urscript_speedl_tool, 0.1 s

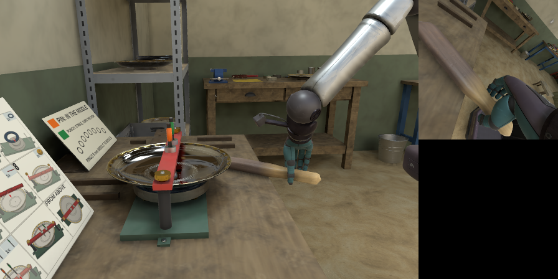R 225 337 791, -1 100 -6, 23 6 97, 51, tips 15 13 125, 21 80 125, 4 80 125, -12 80 122, -27 82 110. Base. Camera 1147, 0 28 96, 100 1 0

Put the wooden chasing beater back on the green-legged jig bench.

speedl(in_tool([0.001, -0.014, -0.023, 0.17, -0.01, -0.09]), a=5)
rq_move(120)
set_thumb([0.000, 0.000, 0.000])
set_index([0.000, 0.000, 0.000])
set_middle([0.000, 0.000, 0.000])
set_ring([0.000, 0.000, 0.000])
set_little([0.000, 0.000, 0.000])
set_base([0.000, 0.000, 0.00])
